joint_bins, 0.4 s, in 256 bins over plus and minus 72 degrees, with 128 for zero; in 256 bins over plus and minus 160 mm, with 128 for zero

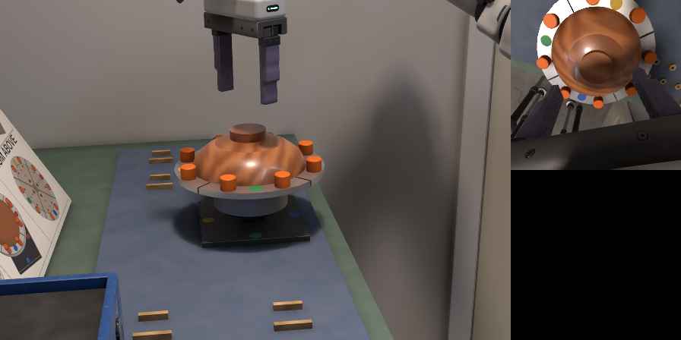R joints 60 107 -71 112 -67 100 15, 660 -4 202, 0 0 -100, 66 -75 0, 80. Torso joints 572. Camera 589 959 446, 6 -94 -35, -100 -6 -3

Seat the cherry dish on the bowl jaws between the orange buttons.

128 130 131 126 131 130 127 186 128
